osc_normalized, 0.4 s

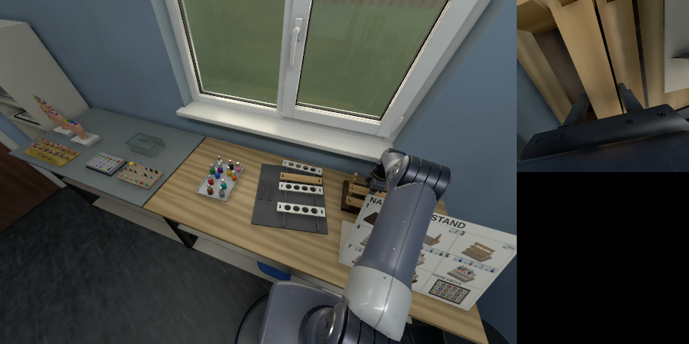R 676 -146 78, 0 0 -100, -100 3 0, 57. Base. Camera 16 178 810, 63 22 -75, 32 -95 0

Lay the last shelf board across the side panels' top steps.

[-0.036, 0.062, 0.265, -0.001, 0.001, 0.014, -0.04, 0.000, 0.000, 0.000]
